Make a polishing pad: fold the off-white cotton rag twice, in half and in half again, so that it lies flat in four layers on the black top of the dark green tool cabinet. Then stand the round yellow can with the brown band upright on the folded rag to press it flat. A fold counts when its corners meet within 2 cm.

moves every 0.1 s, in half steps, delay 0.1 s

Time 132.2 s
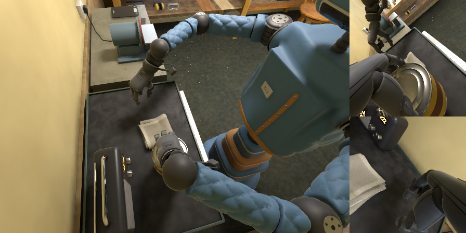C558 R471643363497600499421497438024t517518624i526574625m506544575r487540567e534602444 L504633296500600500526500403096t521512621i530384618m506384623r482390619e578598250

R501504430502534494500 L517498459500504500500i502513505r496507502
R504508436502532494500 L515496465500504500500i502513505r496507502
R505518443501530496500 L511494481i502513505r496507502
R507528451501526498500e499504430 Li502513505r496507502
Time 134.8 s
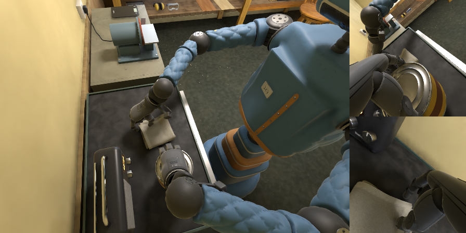C558 R472657338504600501403504477024t517518624i526574625m506544575r487540567e532607414 L507634286501600500522500402096t521512621i530383617m506384623r482390619e582599246

Li502514505r496507502
Li502514505r496507502
Li502514505r496507502
Rt500507500i500496500 Li502514505r496507502
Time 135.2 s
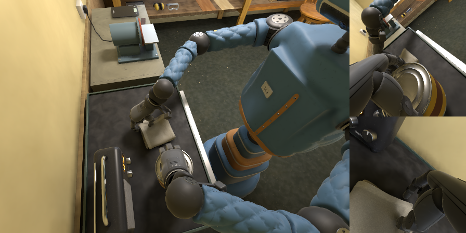C558 R472658338504600501403504477024t517518624i526574625m506544575r487540567e532607414 L507634286501600500522500402096t521512621i530383617m506384623r482390619e582599246

R505496504 Li502513505r496507502
Ri500496500 Li502513505r496507502
R505498504t500506500i500496500 Li502513505r496507502
R505498504t500505500i500496500 Li502513505r496507502
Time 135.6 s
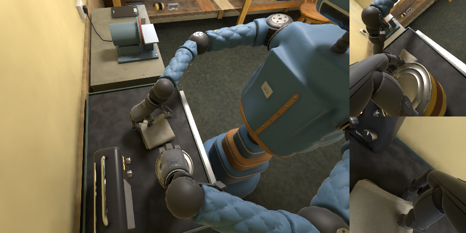C558 R472658338504600501403504477016t517524624i526570625m506544575r487540567e532607415 L507634286501600500522500402096t521512621i530383617m506384623r482390619e582599246

Rt500505500i500496500 Li502513505r496507502
Rt500505500i500496500 Li502513505r496507502
Rt500505499i500496500 Li502513505r496507502
Rt500505499i500496500 Li502513505r496507502
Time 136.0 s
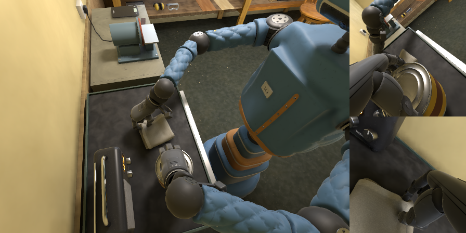C558 R473658339504600501403504477009t517529624i525565625m506544575r487540567e532607415 L507634286501600500522500402096t521512621i530383617m506384623r482390619e582599246

Rt500505500i500495500 Li502513505r496507502
Ri500495500 Li502513505r496507502
Rt500504500i500495500 Lt498461502i502513505r496507502
Rt500505500i500495500 Li502513506r496507502
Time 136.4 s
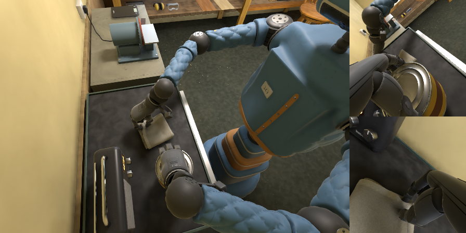C558 R473658339504600501403504477002t517534624i525560625m506544575r487540567e532607415 L507634286501600500522500402096t521512621i530383617m506384623r482390619e582599246

Rt500506500i500495500 Li502513506r496507502
Rt500506500i500494500 Li502514506r496508502
Rt500507499i499494499 Lt500461502i502514505r495508502
Rt500509499i499492499 Li502514505r495507502
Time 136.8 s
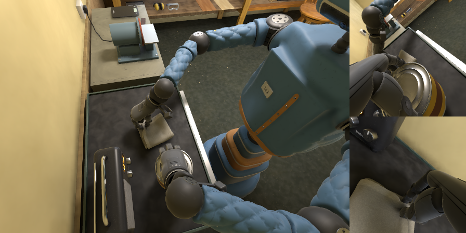C558 R473658339504600501403504477000t516536625i524557626m506544575r487540567e532607415 L507634286501600500522500402096t520512621i530383618m506384623r482389619e582599246

Rt500505499 Li502514505r495507502
Rt501509497i499492497m500500499 Li502514505r495507502
Rt502516495i499485495m500500497r500500497 Li502513506r495507502
Rt503521493i499482493 Li502513506r495507502
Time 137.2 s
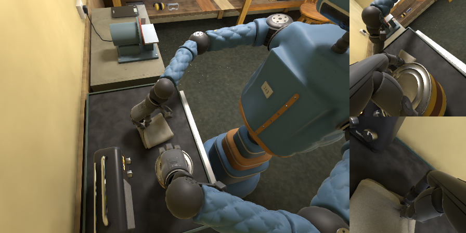C558 R473658338504600501403504477000t515536625i524553626m506544575r487540567e532607415 L507634286501600500522500402096t520512621i530383617m506384623r482389619e582599246

Rm500500497r500500497 Li502514506r495507502
R503492503m500500497r500500497 Li502514505r495507502
R502484505t503521493m500500497r500500497 Li502514505r495507502
R501476504m500500497r500500497 Li502514505r495507502
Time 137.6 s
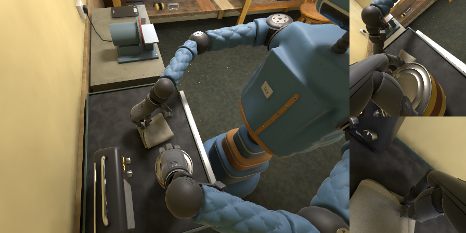C558 R473657339504600501403504477000t516537625i524553626m506544571r487540563e532607415 L507634286501600500522500402096t520512621i530383618m506384623r482389619e582599246

R501474504m500500497r500500497 Li502514506r495507502
R501478503m500500497 Li502514506r495507502
Rm500500497r500501497 Li502514506r495507502
R503494503m500500497 Lt501461502i502514505r495507502
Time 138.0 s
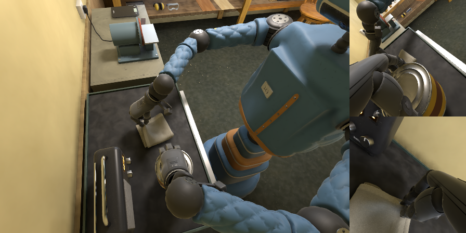C558 R472653339504600501403504477000t515537625i524553626m506544567r487540559e531605415 L507634286501600500522500402096t520512621i530383618m506384623r482389619e582599246

Rm500500497 Li502514505r495507502
Rm500501498r500501499 Li502514505r495507502
Li502514506r495507502
R504496506m500501499r500501499 Li502514506r495507502
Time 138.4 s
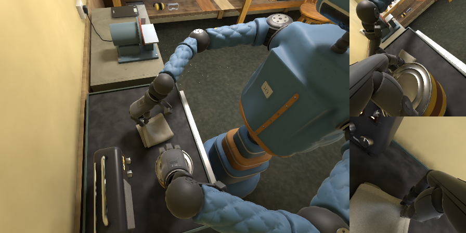C558 R472653339504600501403504477000t515537625i524553626m506544564r487542557e531605416 L507634286501600500522500402096t521512621i530383617m506384623r482390619e582599246

R507496515r500501499 Li502514506r495507502
R508502520 Li502514505r495507502
R507510517 L503492503i502514505r495507502
R505516510 Lt499461502i502514505r495507502
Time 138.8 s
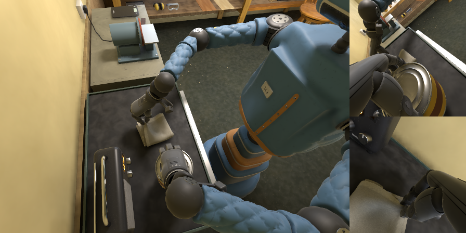C558 R473653342504600501403504477000t515537625i524553626m506545563r486543556e531605418 L507634286501600500522500402096t521512621i530383618m506384623r482390619e582599246

R502518505 Li502514506m500527504r495507502
R503514503 Li502514506r495507502
Li502514506r495507502
Li502514505r495507502
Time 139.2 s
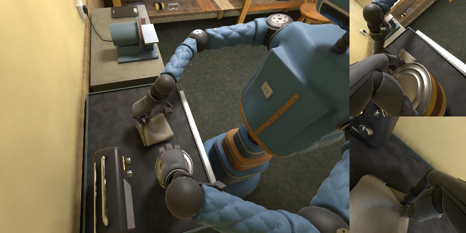C558 R473657343504600501403504477000t515537625i524553626m506545563r486543556e531607419 L507634286501600500522500402096t521512621i530383618m506384623r482390619e582599246

Li502514505r495507502
R502498501 Li502514505r495507502
Re498494493 Li502514506r495507502
Li502514506r495507502
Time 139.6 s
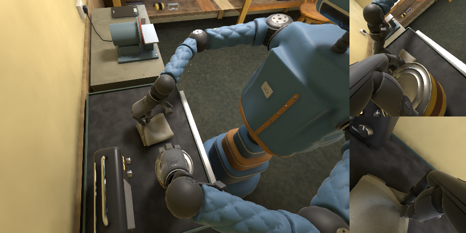C558 R473657343504600501403504477000t515537625i524553626m506545563r486543556e532608419 L507634286501600500522500402096t521512621i530383617m506384623r482390619e582599246

Li502514506r495507502
Li502514505r495507502
Rt503517495i499487495m500500501r500500501 Li502514505r495507502
R503498503t501501498i500502499m500499505r500499504 Lt499462502i502514505r495508502
Rt501483499i502520500m500499510r500497507 Li502514506r495508502
